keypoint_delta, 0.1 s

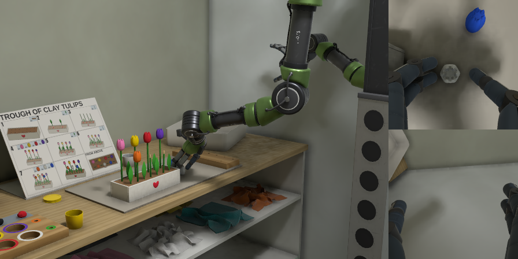R 352 238 2222, -60 12 79, -8 -99 9, 126, tips 0 -75 146, 12 74 147, -12 74 147. L -44 577 1795, -38 87 33, 65 0 76, 43, tips 0 31 146, 12 -30 147, -12 -29 146. Base. Camera 611, 0 23 97, 100 0 0

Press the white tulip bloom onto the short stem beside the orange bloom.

R500500500500500500501500500t500500500i500500500m500500500 L501503499496501498502500504t500499499i500501500m500500500
